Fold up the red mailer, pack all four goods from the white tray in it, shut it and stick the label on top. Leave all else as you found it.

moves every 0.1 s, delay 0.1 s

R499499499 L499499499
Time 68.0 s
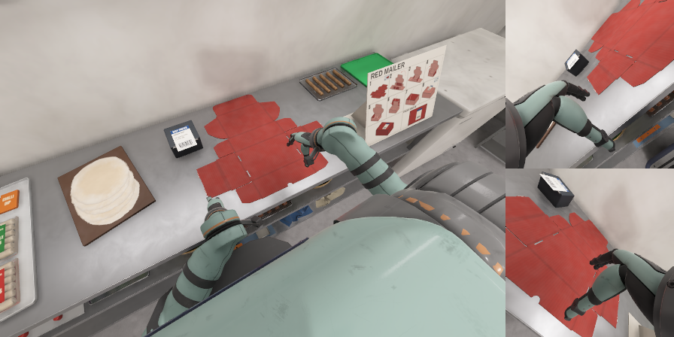C558 R538639353500600500453500588081t513490603i518589604m503590605e594609276 L477645301500600500547500412081t513510603i518411604m503411605e449623219 E471557

E510497
E534488
E567477
E599466
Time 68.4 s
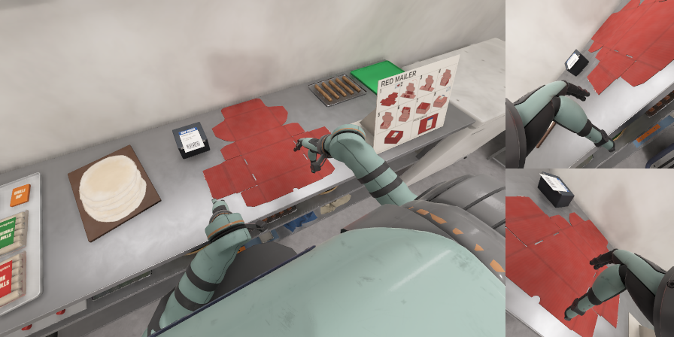C556 R548639349500600500460500592081t513490603i518589604m503590605e597609268 L482646302500600500540500409081t513510603i518411604m503411605e449624223 E476556

R499498500 E620459
E626457
E615461
E588470
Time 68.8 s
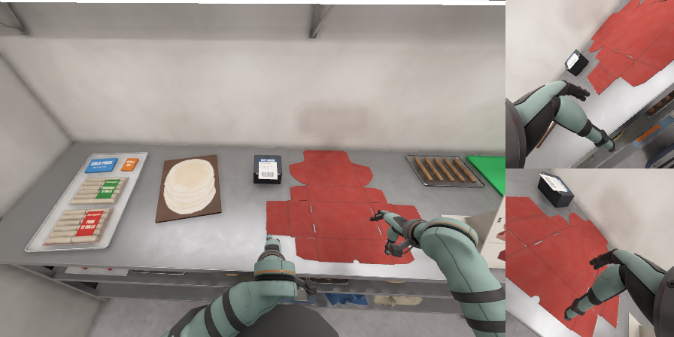C545 R603643302500600500515500599081t513490603i518589604m503590605e602613207 L523650297500600500485500401081t513510603i518411604m503411605e452627249 E508545

E553482
hold
hold
hold
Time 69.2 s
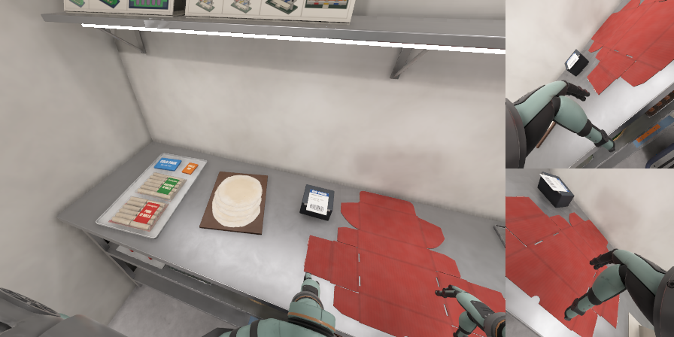C541 R615644281500600500533500594081t513490603i518589604m503590605e596614188 L535651291500600500467500406081t513510603i518411604m503411605e456629257 E519541

hold
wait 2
B500499500
B497492499
B492480499
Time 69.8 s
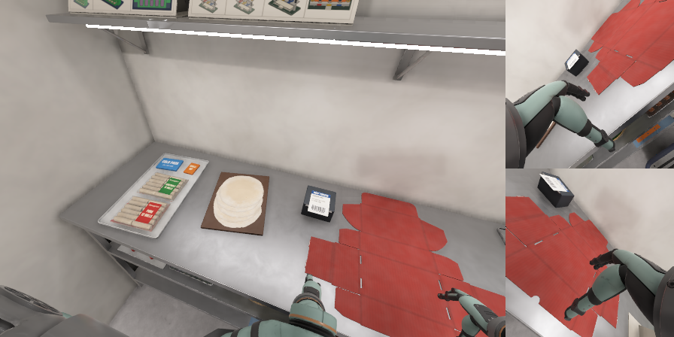C541 R615644281500600500533500594081t513490603i518589604m503590605e596614188 L535651291500600500467500406081t513510603i518411604m503411605e457629257 E519541

B487467498
B483457497
B480449497
B478445497
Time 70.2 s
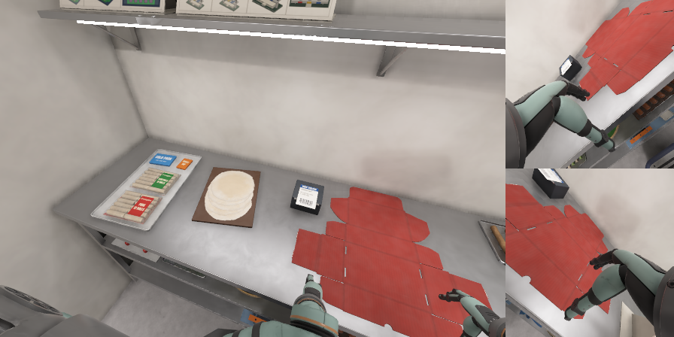C542 R616644280500600500533500594081t513490603i518589604m503590605e595614188 L536651290500600500467500406081t513510603i518411604m503411605e456629257 E519541

B478446496
B480451496
B484459497
B488469498
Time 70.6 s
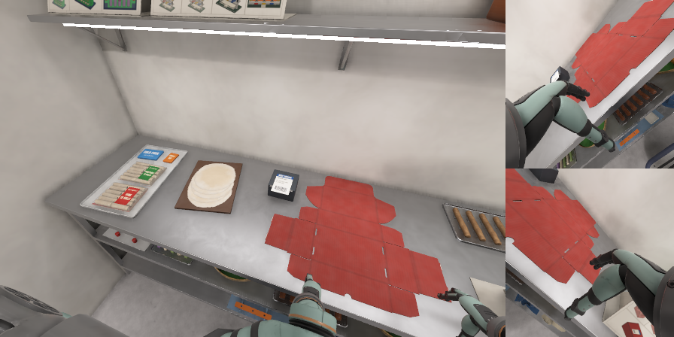C541 R614645282499600500533500594081t513490603i518589604m503590605e592614191 L534651292499600500467500406081t513510603i518411604m503411605e452629260 E519541

B493481499
hold
hold
hold
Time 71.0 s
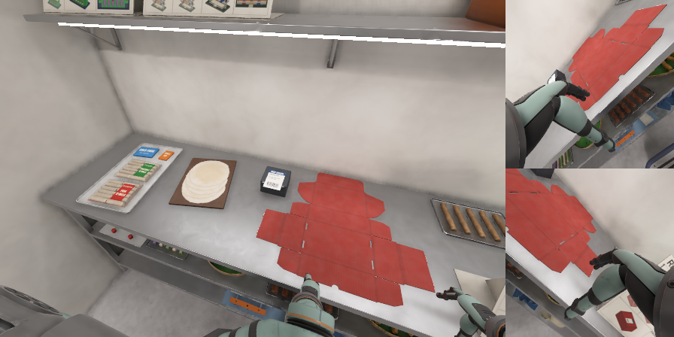C541 R613645282500600500533500594081t513490603i518589604m503590605e594615190 L534651292500600500467500406081t513510603i518411604m503411605e454629258 E519541

hold
hold
hold
hold
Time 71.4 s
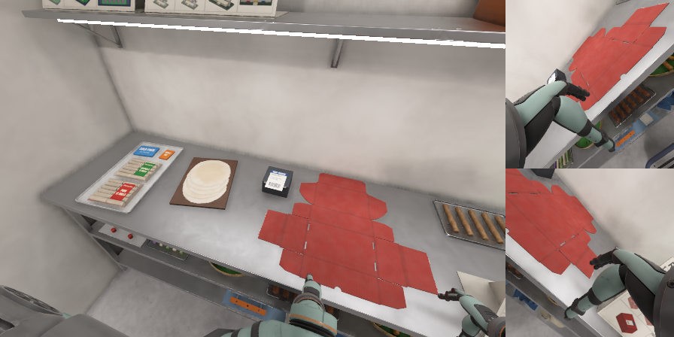C541 R615644281500600500533500594081t513490603i518589604m503590605e596614188 L535651291500600500467500406081t513510603i518411604m503411605e457629257 E519541

hold
hold
hold
R507492523500498500500 L498492524500502500500e500498525
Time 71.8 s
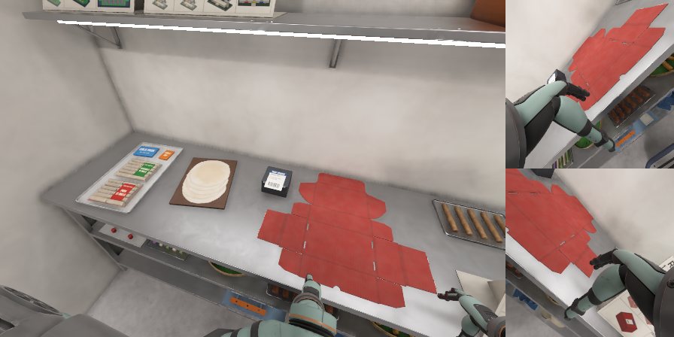C541 R615644281500600500533500594081t513490603i518589604m503590605e596614188 L535651291500600500467500406081t513510603i518411604m503411605e456629257 E519541

R516485544499495500500 L497485546500503500500e501495542
R519483553498495500500 L497484556499504500500e502493541
R519483554499495500500 L497484557499504500500e502490539
R518482553500495500500 L497483555499504500500e497485550
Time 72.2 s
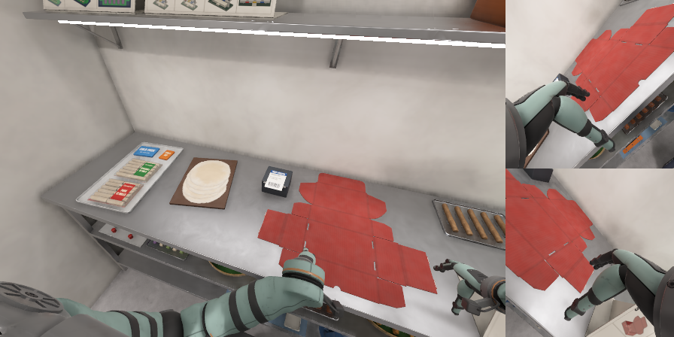C541 R621639299499600498527502596081t513490603i518589604m503590605e604613204 L534646310499600499462499407081t513510603i518411604m503411605e457627270 E519541

R517480551500495500500 L495483553500504500500e491477561
R517480550500494500500 L494483553500504500500e487470563
R517480550500494499500 L495481553500504500500e491469551
R517481551500495499500 L495481553500504500500e499476534
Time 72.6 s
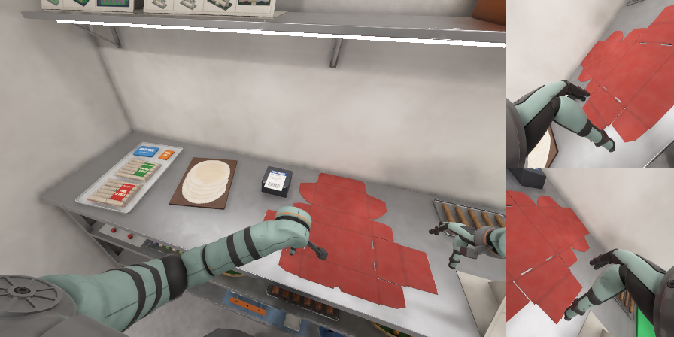C542 R631631324499600496517504598081t513490603i518589604m503590605e612603234 L533638337498600498456498410081t513510603i518411604m503410605e453614299 E519541

R516483547500496499500 L496483553499504499500
R509489528500497499500 L496483553499504499500
R502494509 L496482553500504500500
L495482552501504500500
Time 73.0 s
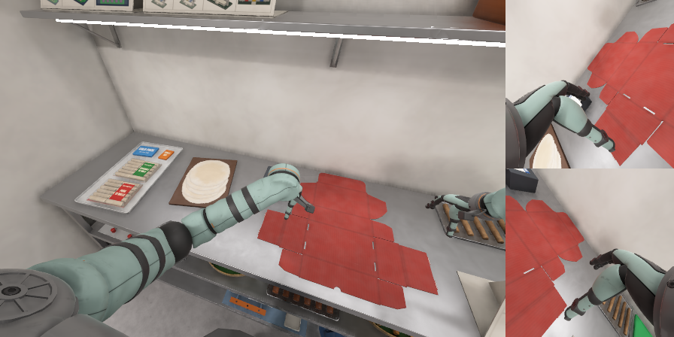C542 R636626337499600495513505599081t513490603i518589604m503590605e611595247 L532631360498600496450496413081t513510603i518411604m503410605e455603310 E519541

L495483547501503499500
R499498498501500500500 L497490528
L498496509
L498499501
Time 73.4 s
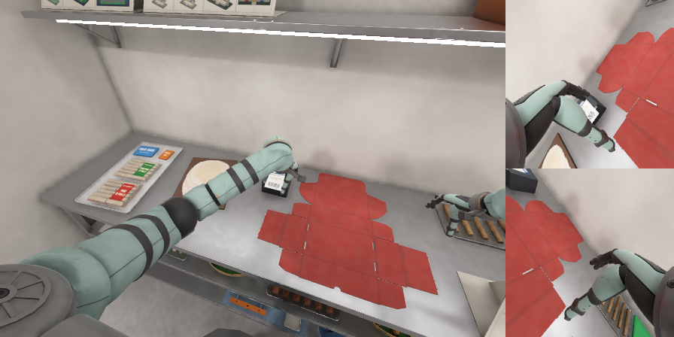C542 R636626337500600496513504599081t513490603i518589604m503590605e611596247 L531626374499600497448496415081t513510603i518411604m503410605e457595317 E519541

R498498499
hold
R498502499e500502502 L499503498500501500500e502503500
R499508499e501507501 L499509499e504511498
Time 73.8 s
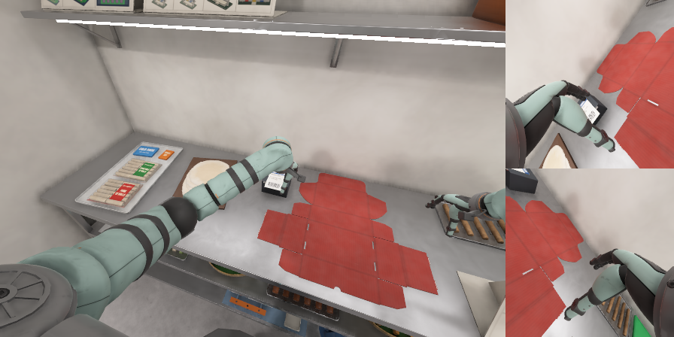C542 R636627337500600496513504599081t513490603i518589604m503590605e612596247 L531626374499600497448497415081t513510603i518411604m503410605e457595317 E519541

R499515499e503514501 L499516499e505520497
R499521500e503518501 L499521499e505525497
R499524500e502520501 L499524499e504526497
R499520499e502519501 L499521499e503523499
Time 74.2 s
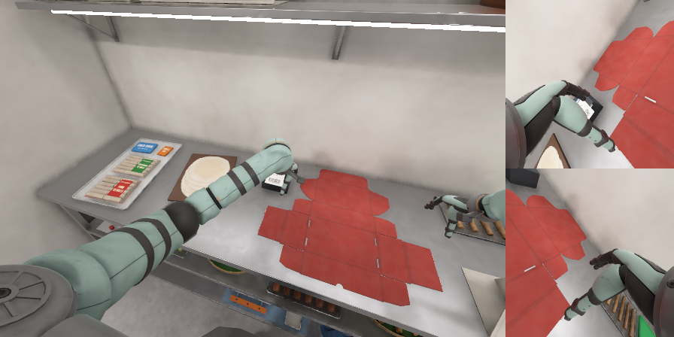C542 R635629337499600496513504599081t513490603i518589604m503590605e612595246 L531629374498600497447496415081t513510603i518411604m503410605e459598314 E519541

R499516499e503518501 L499517499e503521500
R499515499e503517501 L498516499e503522500
R498516499e503518501 L498517499e503522500
R498518499e503518501 L499518499e504522500
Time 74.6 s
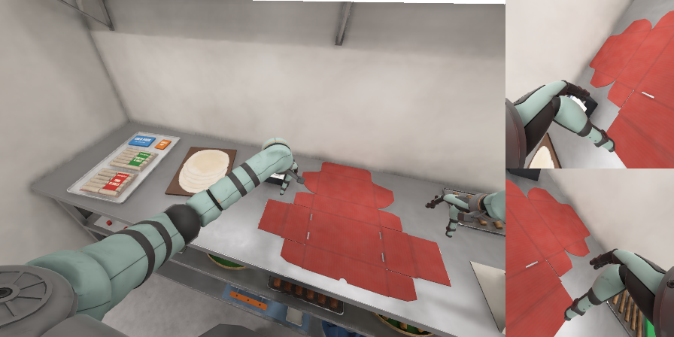C542 R635629335500600496513504599081t513490603i518589604m503590605e613594244 L530629372498600497447496415081t513510603i518411604m503410605e459598313 E519541

R499516499e503518501 L499516499e504522501
R499516499e504518501 L499517499e503522501
R499516499e504518501 L499517499e503523501
R499516499e504518501 L498517499e504523501
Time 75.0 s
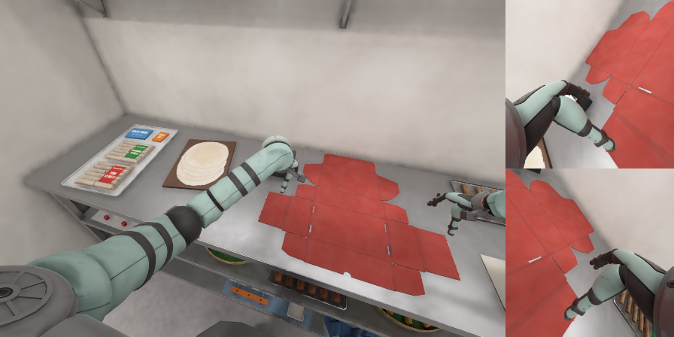C544 R634628333500600496513504599081t513490603i518589604m503590605e614594241 L530628370498600497447497415081t513510603i518411604m503410605e459601310 E519541

R499516499e505517501 L498517499e504523500
R498514499e506516501 L499514499e505523500
R498509499e507514501 L499508499e507523501
Re506506501 Le506514500
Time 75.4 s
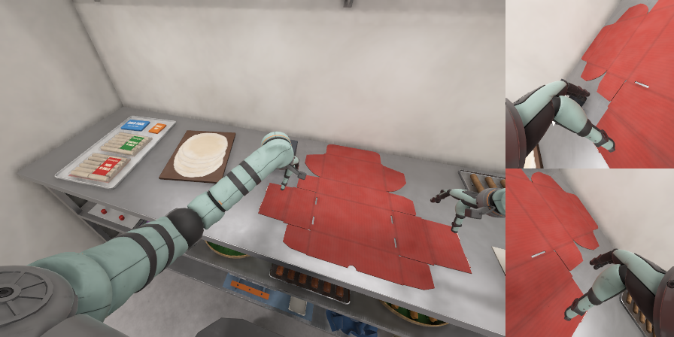C545 R633625330500600496513504599081t513490603i518589604m503590605e616592238 L528625367499600497447497415081t513510603i518411604m503410605e459602307 E519541

hold
hold
hold
R498499499
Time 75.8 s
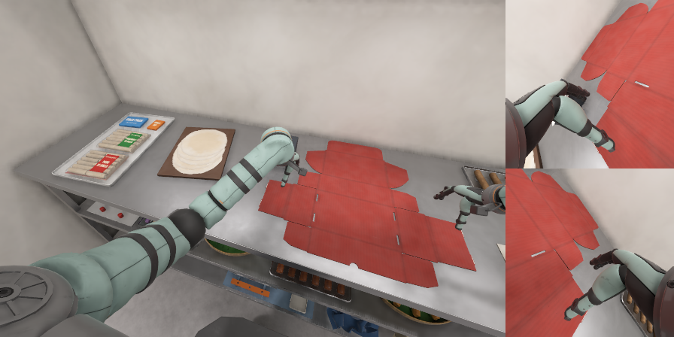C545 R633624330500600497513504599081t513490603i518589604m503590605e617591237 L528624367498600497447497415081t513510603i518411604m503410605e460602306 E519541

R499501500 L499502500
R499512499 L499513499e494499503
R499526498 L499526498500499500500e490501502
R499532498 L498532498
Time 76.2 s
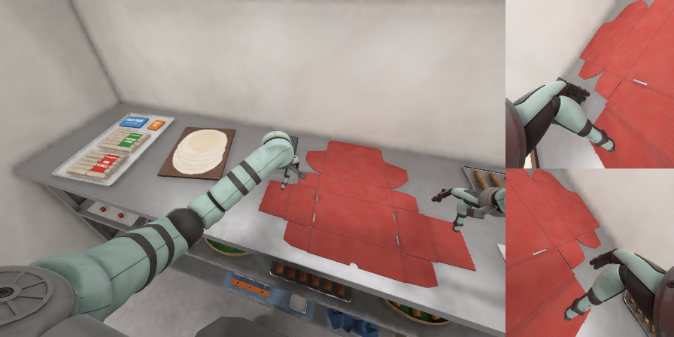C545 R633628329499600496513504599081t513490603i518589604m503590605e616592237 L528629367498600497448497415081t513510603i518411604m503410605e459602306 E519541

R498532498 L498532497500500500500
R499525498 L499525498
R498517498 L499517498
R495508497 L499508496
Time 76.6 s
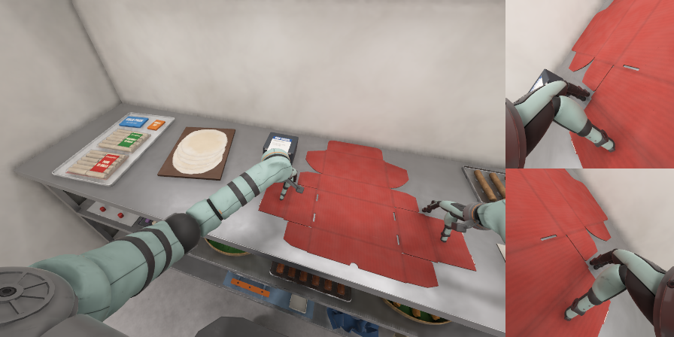C545 R633641329499600496513504599081t513490603i518589604m503590605e613597237 L528641366498600497448496415081t513510603i518411604m503411605e457605305 E519541

R491504495 L497505493
R487503488 L493504486
R484502479m502496501 L487503478m501505502
R482502473m502494502 L483503473m501508502e486518480
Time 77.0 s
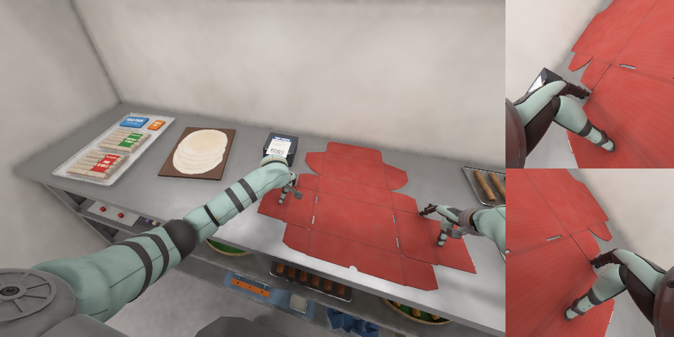C545 R629642324500600498513502599081t513489603i517590604m503594604e613600230 L526642361499600499448498415081t512511603i518410604m503404604e453609301 E519541

R481502472m501493502 L481502472m501509502
R481502472i501498501m501492502 L481502472m501511502
R482502473 L481503473m500509502
R482502473m501492502 L482503474i500502500m500509502
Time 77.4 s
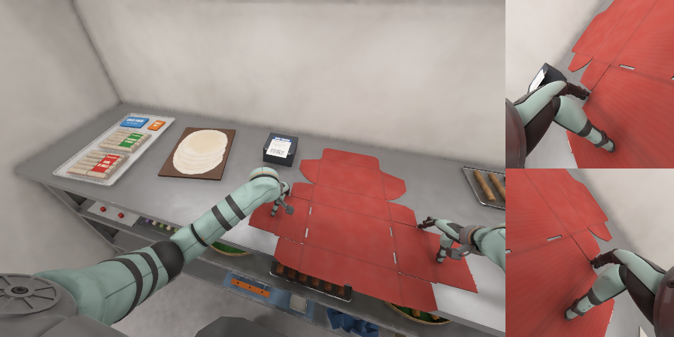C545 R621642313500600498513501599081t513489603i517590604m504592605e613603218 L519642350499600499448499415081t512511603i518410604m504408604e446616292 E519541

R482502473i501498501 L482503474i500502501
R480502475 L479503475m500509502
R477502477m500493502 L476503477m500508502
R473503481 L473503481i500503501
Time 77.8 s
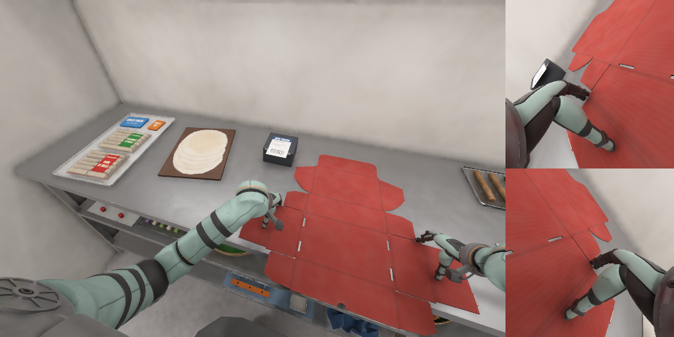C545 R613642303500600499513501599081t513489603i518590604m504590605e612604208 L510642339499600499448499415081t513511603i518410604m504411605e438621284 E519541

R471503485 L471503486m499507502
R469503488i500498501 L469503489i500503501
R470503489m502493501 L470503490
R480503492 L479504493
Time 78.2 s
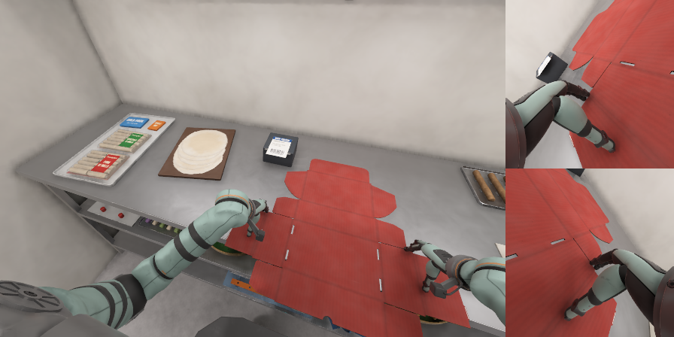C545 R602642299500600499514501599081t513489603i518589604m502590605e610606205 L500642335500600499448499415081t513511603i518411604m504411606e430622279 E519541

R491503497
Rm502494501
Li500501500
R498501499i501500500 L498502500t500498501i500506502m499506501
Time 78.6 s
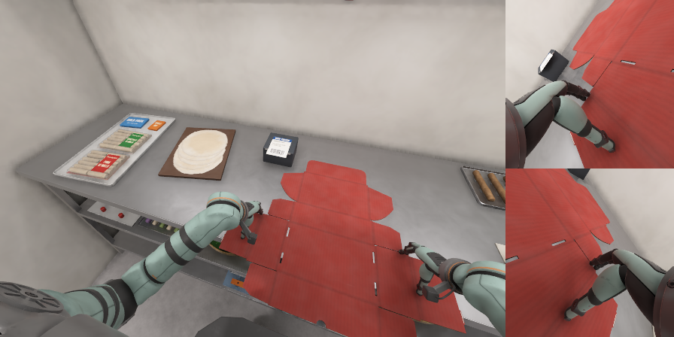C545 R599642298500600499513501599081t513489603i518588605m503589605e609607204 L497642334499600499448499415081t513511603i518411604m504411605e426622277 E519541

R498487500m502495501e504497506 L500489496497502501500t500495501i500508501m499506500e503499507
R498470503m502495501e510492512 L504474490497506501500m499505500
R498463517498502500500i500501500m500501500 L514477477496515499500t500495501m500503499
R499468531497504500500m499505499 L524490463495524498500i500501500m500504500
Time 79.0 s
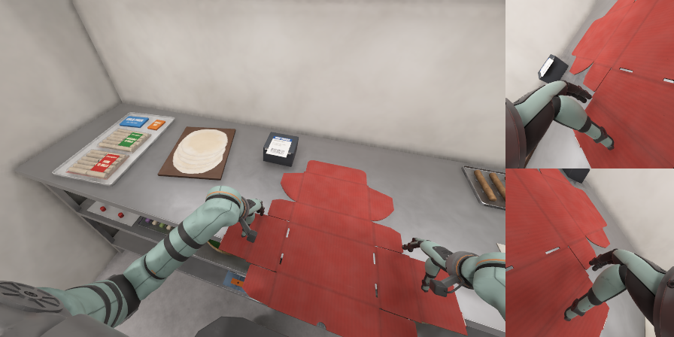C545 R599634299500600497514503599081t513489603i518588605m505584606e611606205 L499635330499600497442497419077t513507604i518420606m503416606e427621278 E519541

R499474540497505501500 L529499456495528497500i500501500m500504500
R500477545497505501500 L530501455495530497500t500497500
R499479547498505501500 L529500455495530497500
R499479546498505500500 L530500455494530496500t500498500
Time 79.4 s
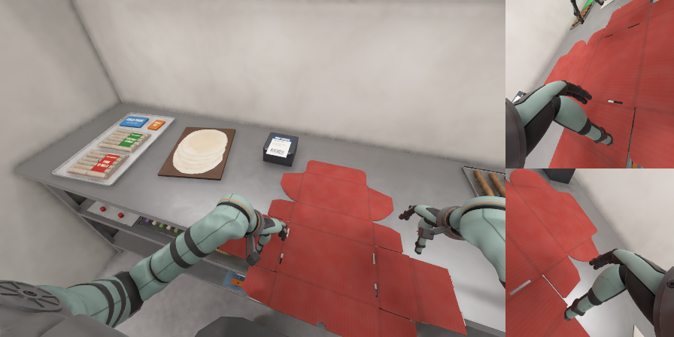C545 R599622320497600491522509597081t513489603i518588605m504589605e613599233 L513635308499599489411495456069t513502605i518421606m503420605e430621280 E519541

R499479546498506500500 L530500454494530496500t500489501i500508500m500505499e518500505
R499479546498506500500 L530500454494530496500t500499500i500499500m501500500e522501505
R499479545498505500500 L530501454494530496500t500493500i500504500m500502500e526500506
R499480544499505500500 L529500457495528496500t500504499i500496500m500498500e528499506
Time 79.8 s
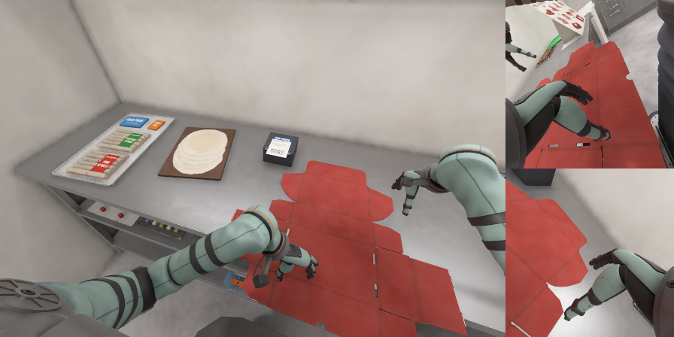C545 R599613340496599487530514594081t513489603i518588605m504589605e607590255 L526636288497598482400497500063t513498605i518423606m504422605e439621282 E519541

R499486528500504500500 L518499472497518497500e519498504
L506499489498507499500e508499501
R499498499 Lm500499500
hold
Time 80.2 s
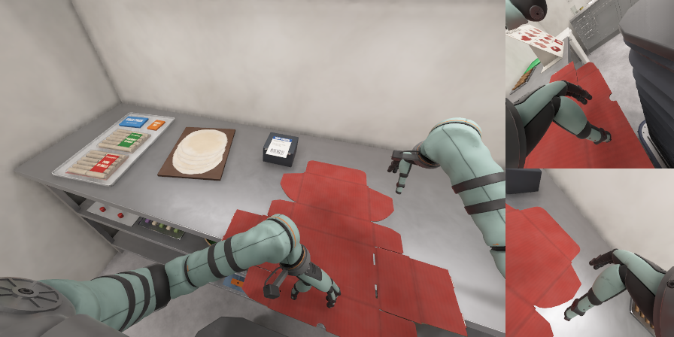C545 R599610347495599486533515593081t513489603i518588605m504589605e604586261 L531636281496598479401499516067t513500605i518421606m503421605e444621283 E519541

Lt500501500
hold
hold
R499498499 L499498499
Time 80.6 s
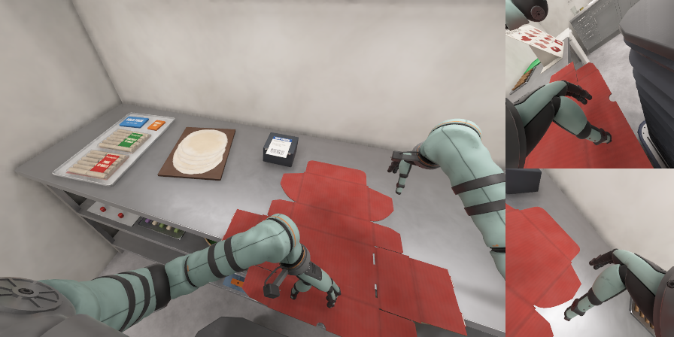C545 R599610347495599487533514593081t513489603i518588605m504589605e604586261 L531636281496598479401500516068t513501605i518421606m503421605e444621283 E519541

hold
hold
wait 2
Rt503502501i500503499m500501500
Rt525517502i501510495m500506499
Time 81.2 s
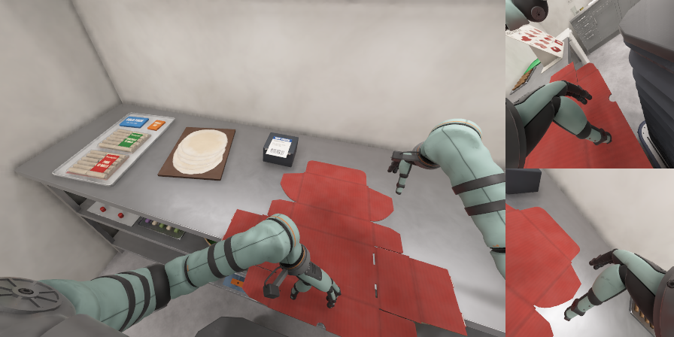C545 R599610347495599487533514593081t513489603i518588605m504589605e604586261 L531636281496598479401500516068t513501605i518421606m503421605e444621283 E519541

Rt547543493i502523487m500519495
Rt548567476i504528481m500526491
Rt521577461i504526479m500527487
Rt491564464i502513487m500522486
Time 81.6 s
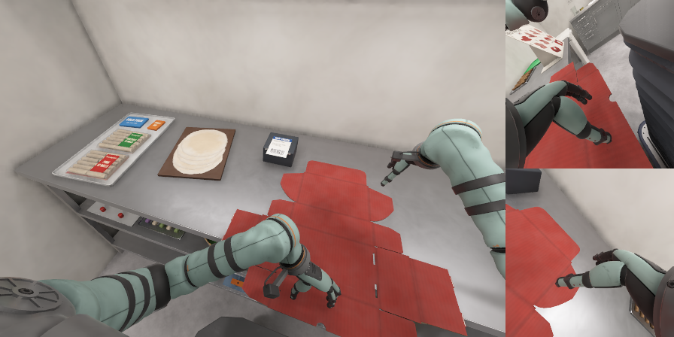C545 R599610347495599487533514593062t564536592i521611591m504610600e604586261 L531636281496598479401500516068t513501605i518421606m503421605e444621283 E519541

Ri501505494m500513490
Rt490513492i500498502m500504496
Rt495503500i499487510m500495503
Rt501498502i498467513m500473512
